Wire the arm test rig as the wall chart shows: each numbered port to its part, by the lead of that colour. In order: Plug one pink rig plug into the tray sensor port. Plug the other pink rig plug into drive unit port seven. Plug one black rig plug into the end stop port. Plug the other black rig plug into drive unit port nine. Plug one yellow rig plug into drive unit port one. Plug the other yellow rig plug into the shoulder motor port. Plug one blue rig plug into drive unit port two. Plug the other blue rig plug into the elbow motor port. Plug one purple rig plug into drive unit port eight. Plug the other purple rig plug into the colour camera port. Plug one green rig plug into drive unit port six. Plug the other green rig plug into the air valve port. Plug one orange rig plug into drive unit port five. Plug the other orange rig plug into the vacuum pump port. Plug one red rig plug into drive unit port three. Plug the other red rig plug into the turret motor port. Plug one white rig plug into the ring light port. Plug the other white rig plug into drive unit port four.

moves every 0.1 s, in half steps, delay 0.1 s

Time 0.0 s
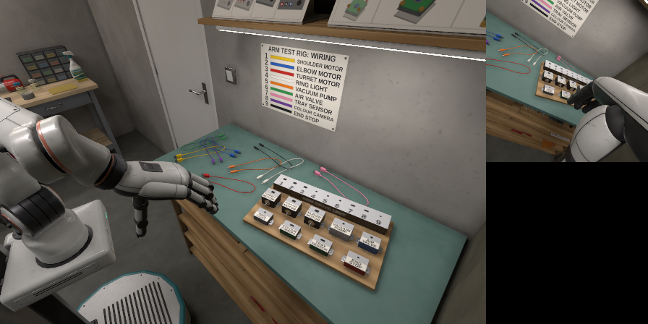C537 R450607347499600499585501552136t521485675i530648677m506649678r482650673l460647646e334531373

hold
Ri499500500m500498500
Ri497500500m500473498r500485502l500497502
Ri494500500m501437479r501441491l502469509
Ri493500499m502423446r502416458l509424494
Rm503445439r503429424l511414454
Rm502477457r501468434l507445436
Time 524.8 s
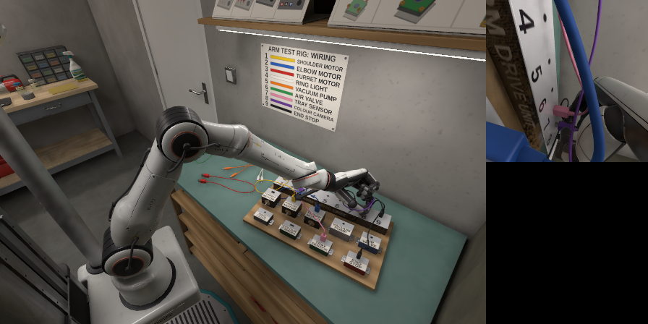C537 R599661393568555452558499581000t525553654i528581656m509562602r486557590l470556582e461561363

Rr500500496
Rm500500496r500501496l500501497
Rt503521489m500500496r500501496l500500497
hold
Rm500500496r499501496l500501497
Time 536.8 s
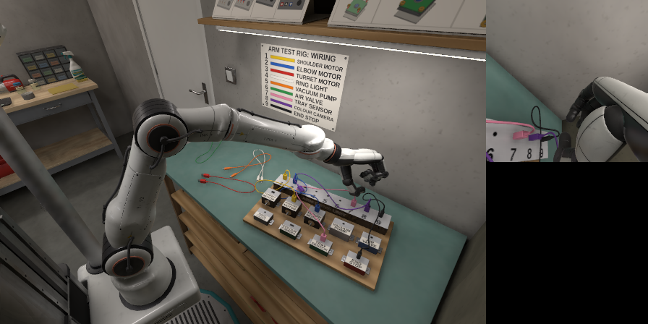C537 R593641396540585466587476542010t524544655i525590657m509562605r486557594l470556585e452554360

R504482495541538519500
R504482495541538519500
R502482495539536518500
R501484493538536516500
R503486492534532514500
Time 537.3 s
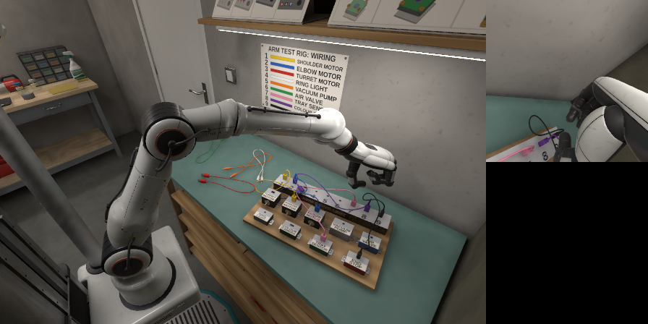C537 R594637396516598492599484500010t524544655i525590657m509562605r486557594l470556585e456556360

R503488492529528512500
R501490493523522510500
R500492496518516509500
R500492496513512507500
R498494496509510504500
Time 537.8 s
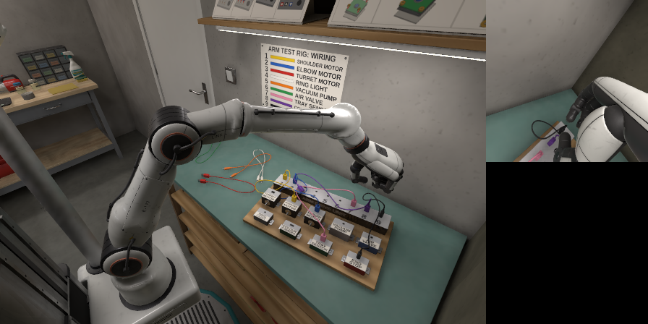C537 R594635396506599514597498476010t524544655i525590657m509562605r486557594l470556585e459558358

R499496498505506502500
hold
R497498499
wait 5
R497498499
hold
hold
R487498509502492499500
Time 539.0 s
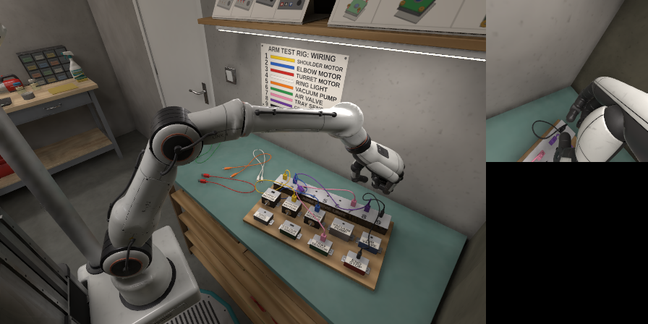C537 R594635396505598517596500472010t524544655i525590657m509562605r486557594l470556585e459558358

R474498520503482501500
R461498529505474502500
R454498537505468502500
R443498547507460501500
R432498556510452502500
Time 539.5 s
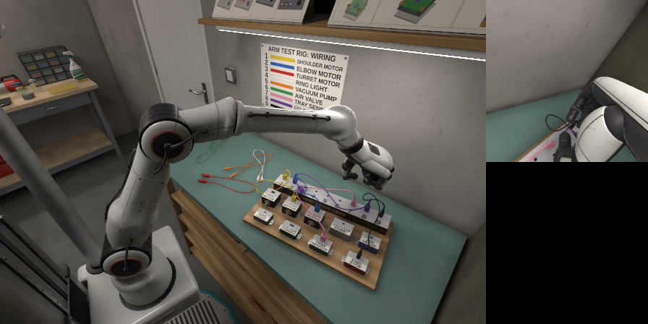C537 R586635402501598519600501490010t524544655i525590657m509562605r486557594l470556585e455555357

R428502560511448503500
R428506565511446503500
R433522566513444504500
R437534565513444504500
R444546561512448505500
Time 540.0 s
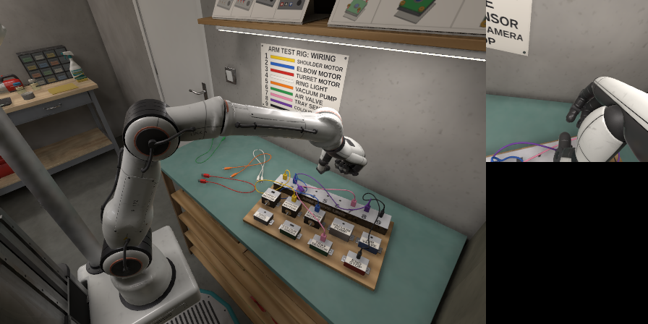C537 R567637419488597523592502538010t524544655i525590657m509562605r486557594l470556585e450553355

R450548555512454505500
R461552543511464503500
R474556527508476503500
R485552515506488503500
R494546505504496503500
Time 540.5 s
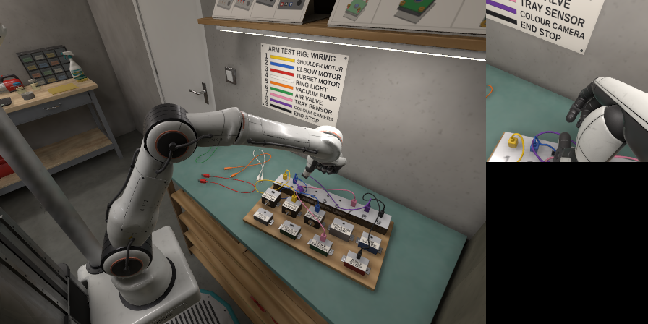C537 R555652432477595523571501571010t524544655i525590657m509562605r486557594l470556585e458557359

R497530499
R497518499502500499500
R497508499
R497502499500500500500
hold
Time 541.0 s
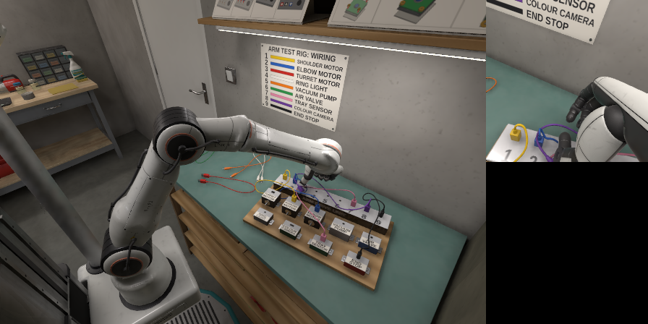C537 R554660433475594524569500572010t524544655i525590657m509562605r486557594l470556585e461559360

hold
Rt500502500i500497500
Rt500504500i501495500
hold
Rt500503500i501495500
Rt500503500i500495500
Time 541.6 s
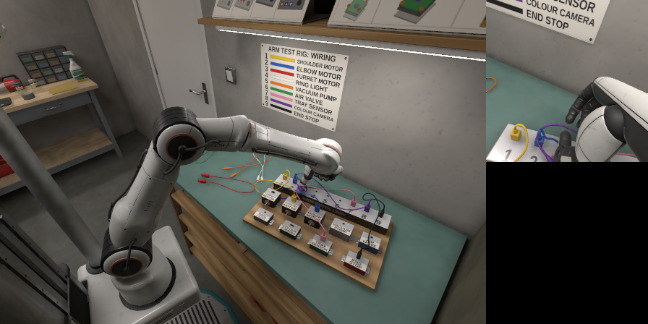C537 R554660433475594524569500572005t524547655i525586657m509562605r486557594l470556585e461559360

Ri500495500
Rt500503500i500495500
Rt500504500i501495500
Rt500504500i501495500
Rt500504500i501494500
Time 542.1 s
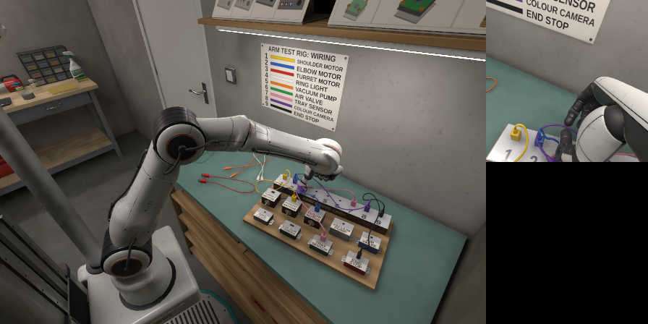C537 R554660433475594524569500572000t524551655i526579657m509562605r486557594l470556585e461559360

Rt500504500i500495499
Rt500504500i500494499
Rt500505499
Rt500506499i501495498
R498498496t501509495i502491494m500500498r500500498l500500498
R498488496t502516491i503484490m500500495r500500496l500500496
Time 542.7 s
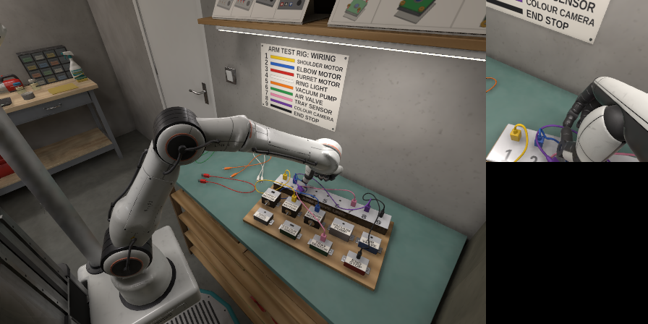C537 R554660433475594524569500572000t524556656i526574658m509562605r486557594l470556585e461559360

R498476496t504522487i505478485r500500496l501500496
R499460494m500500495r500500496l501501496
R498448492t503521488m500500496r500500496l501501496
R499440489m500500496r500500496
R500442487m500500496r500501496l500501497
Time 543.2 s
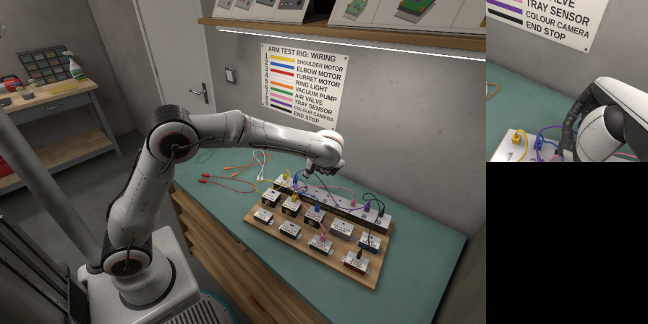C537 R554650432476594524569500572000t524558654i527572656m509562598r486557587l470557578e458557358

R502444483m500500496r500501496l500501497
R503444480m500500496r500501496l500501497
R505446479m500500496r500501496l500501497
R505446479m500501496l500501497
R504446478r499502498l500501498
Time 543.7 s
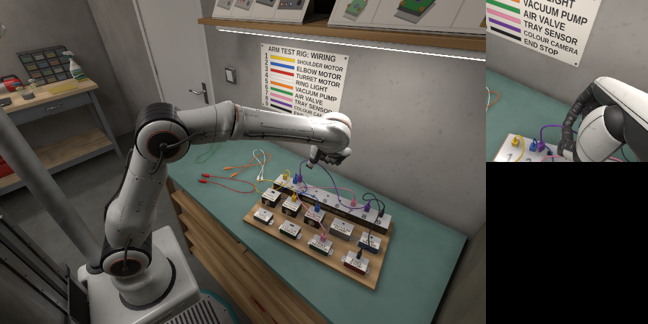C537 R555635427476594524570500572000t524558654i527572656m509562591r486558581l469558574e454555356

R504446478m500502498
R504448478r499502499
R503452480r500502499
R502460483
R501472488
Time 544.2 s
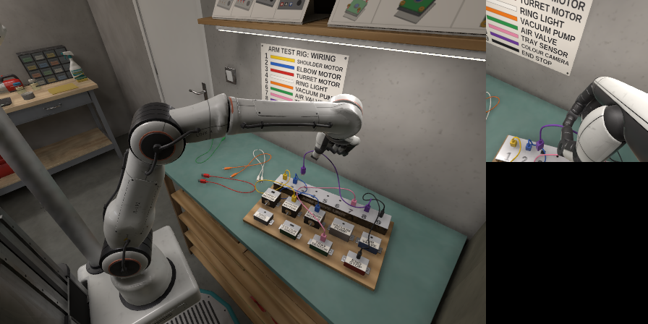C537 R557622422476594524570500572000t524558654i527572656m509564589r486560579l469559572e453554354

R502486495
R499494498
hold
hold
hold
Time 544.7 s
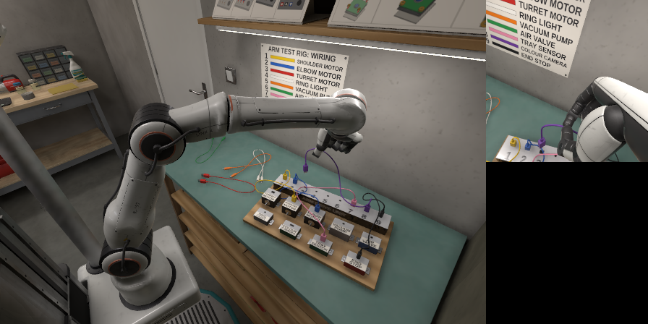C537 R557619421475594524569500572000t524558654i527572656m509564589r486561579l469559572e453554353

hold
hold
hold
R502502517
R507506535
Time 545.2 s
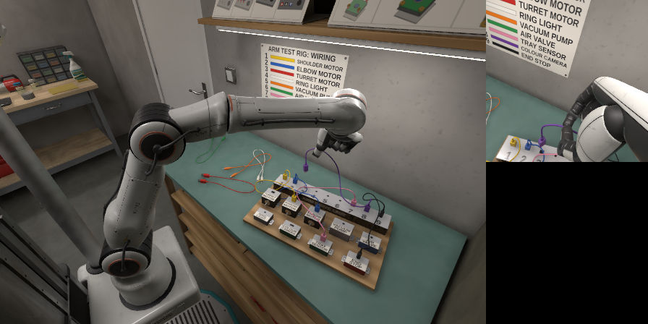C537 R557619421475594524570500572000t524558654i527572656m509564589r486561579l469559572e453554353

R511508548500502500500
R512508554500504500500
R513508559502504499500
R513510561502504499500
R513512559502504499500
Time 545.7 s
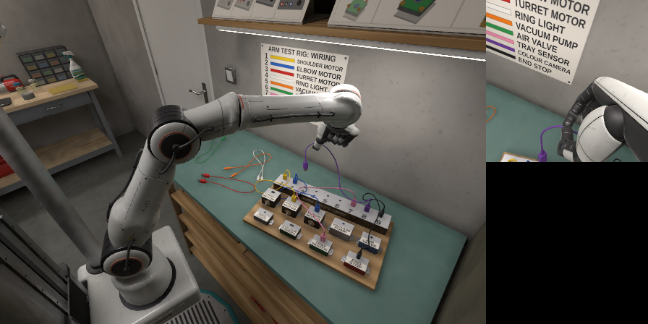C537 R561622436475594524571501571000t524558654i527572656m509564589r486561579l469559572e458558359

R512516557501504497500
R508526550501504497500
R502538544
R496548536502502499500
R494554528
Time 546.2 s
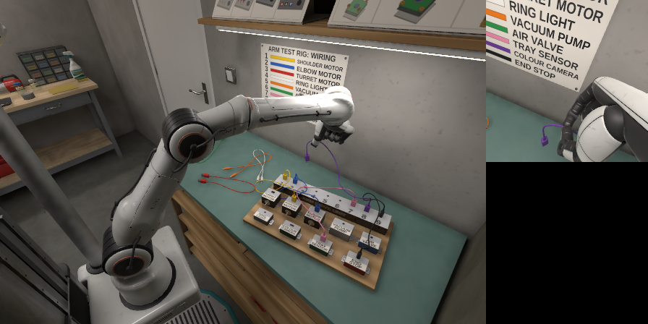C537 R563630450476594524572501569000t524558654i527572656m509564589r486561579l469559572e463563365

R495556521
R495560516
R500560509
R506558499
R512558489
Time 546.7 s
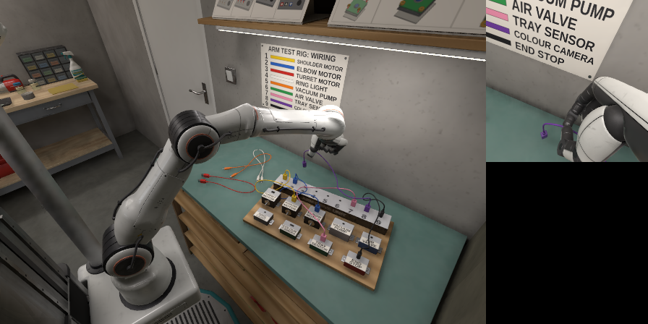C537 R563646455476594524572500569000t524558654i527572656m509564589r486561579l469559572e466566369

R518556482
R524552476
R526548473
R528546472
R531546473
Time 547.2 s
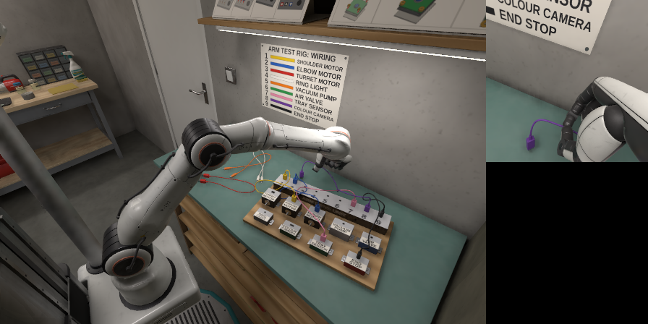C537 R569662450476594525572500569000t524558654i527572656m509564589r486561579l469559572e472571369

R531546473
R531544473
R531540473
R528536476
R522528482
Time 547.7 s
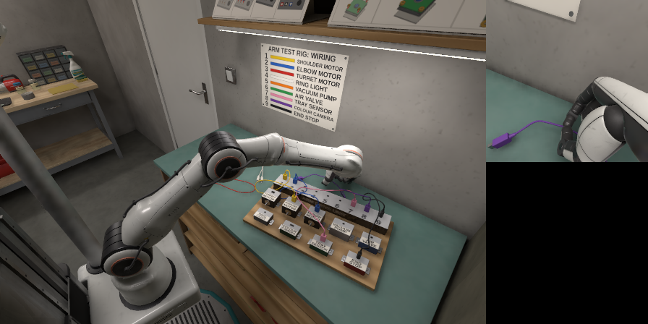C537 R578674443476594525572501569000t524558654i527572656m509564589r486561579l469559572e480580368

R514520488
R506508495
hold
hold
hold
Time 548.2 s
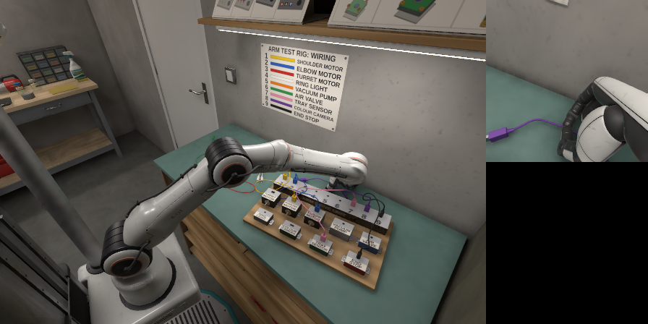C537 R581678441476594525573500569000t524558654i527572656m509564589r486561579l469559572e484584367

hold
R491482505
R485464510
R481452516
R480452517
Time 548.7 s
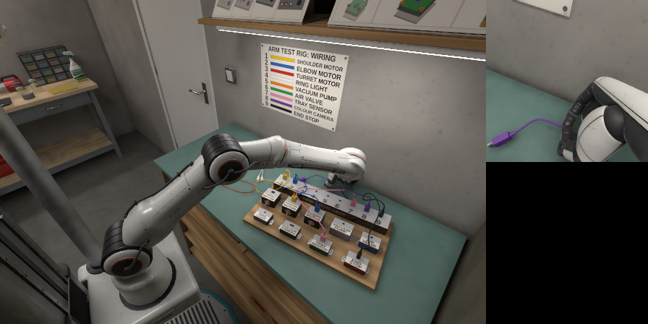C537 R579673442477594525573500569000t524558654i527572656m509564589r486561579l469559572e482581367

R480452517
R480452517500502500500
R479450520500504500500
R480450522500504500500
R480452522500506500500
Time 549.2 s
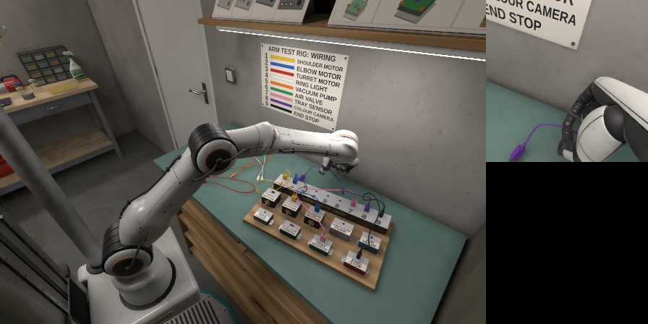C537 R574660448477594526574500567000t524558654i527572656m509564589r486561579l469559572e475574368

R479454524500510500500
R478454527500512500500
R478456527498510501500
R480460531498508501500
R482466534500506500500
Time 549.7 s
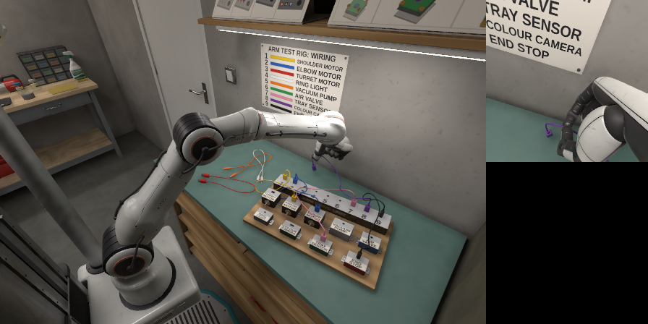C537 R569648455480594527580500560000t524558654i527572656m509564589r486561579l469559572e468568369

R483486536
R489510531
R501532511500500500500
R515540490
R525542474
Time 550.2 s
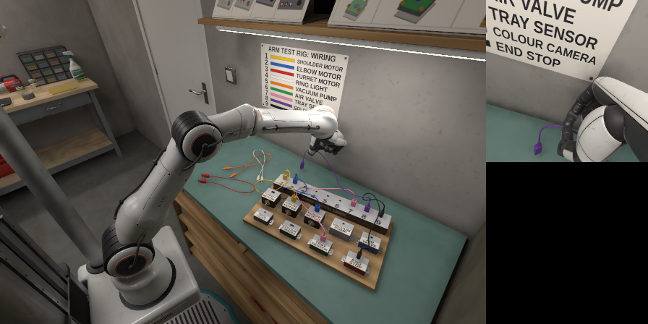C537 R567650462480594527581500558000t524558654i527572656m509564589r486561579l469559572e466568373

R527536470
R526534468
R527534470
R529534469
R531534468
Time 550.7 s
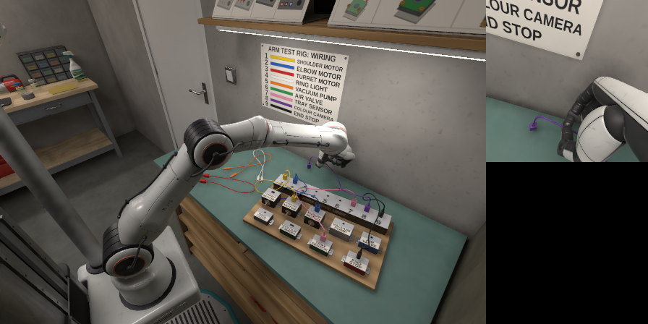C537 R575661455480594527581500558000t524558654i527572656m509564589r486561579l469559572e473573371

R528532467
R528532467
R529532469
R527532470
R529532469
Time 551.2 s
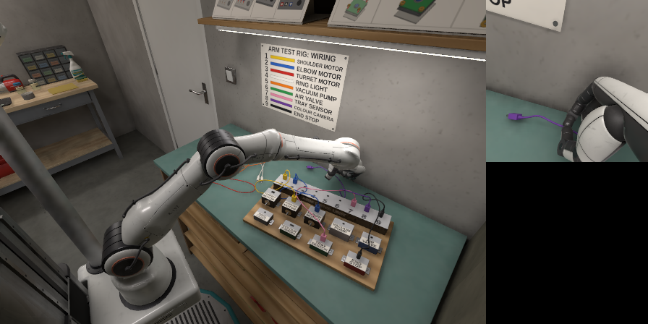C537 R583670446480594527581500558000t524558654i527572656m509564589r486561579l469559572e479580369

R527532470
R520526478
R512518485
R504508491
hold
